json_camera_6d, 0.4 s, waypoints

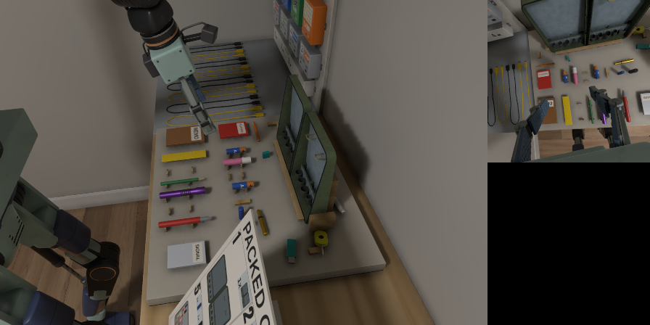R -87 -110 758, 30 59 75, 27 71 -66, 95. Base. Camera 618, -4 -73 -68
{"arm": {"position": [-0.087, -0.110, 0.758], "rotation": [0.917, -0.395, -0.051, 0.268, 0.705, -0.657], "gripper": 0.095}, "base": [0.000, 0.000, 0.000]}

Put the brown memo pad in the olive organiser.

{"arm": {"position": [-0.111, -0.112, 0.910], "rotation": [0.980, 0.001, 0.200, 0.148, 0.668, -0.729], "gripper": 0.082}, "base": [0.000, 0.000, 0.000]}
